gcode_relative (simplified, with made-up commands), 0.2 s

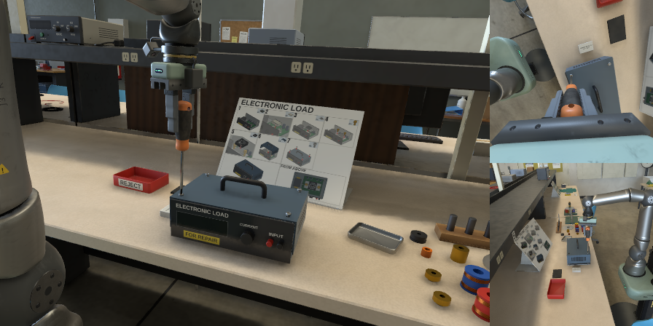R 389 -43 256, 0 0 -100, 97 -23 0, 31. Base. Camera -194 -362 388, 91 28 -30, 31 -95 6

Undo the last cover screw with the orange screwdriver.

G91 G1 X-1.9 Y0.8 Z0.1 A-0.1 B0.0 C25.4 S21.7
